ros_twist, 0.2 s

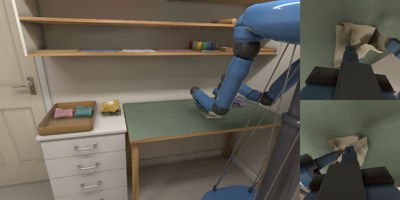R 536 13 89, 14 17 -97, 0 -98 -18, 2. L 498 100 32, -1 -58 -81, -2 -81 58, 2. Base. Camera -646 844 620, 91 -20 -36, -21 -98 2

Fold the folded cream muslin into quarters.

right_twist: {linear: {x: 0.000, y: 0.000, z: 0.000}, angular: {x: 0.00, y: 0.00, z: 0.00}}
right_gripper: {position: 0.003}
left_twist: {linear: {x: 0.003, y: 0.021, z: -0.012}, angular: {x: 0.00, y: 0.00, z: 0.00}}
left_gripper: {position: 0.000}
cmd_vel: {linear: {x: 0.000, y: 0.000}, angular: {z: 0.00}}
